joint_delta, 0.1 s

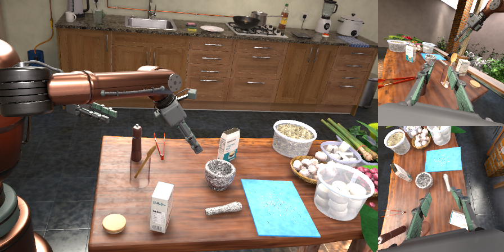R joints 69 117 -67 99 -84 51 30, 564 -611 303, 53 -20 -82, -38 -92 -2, 61. L joints 27 22 -36 114 -124 29 -25, 501 -166 212, 42 -90 -7, -91 -42 -5, 44. Torso joints 286. Camera -106 -1293 873, 61 64 -47, 76 -64 10

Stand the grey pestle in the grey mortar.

R465421475411497474470500 L500500499499502498498500
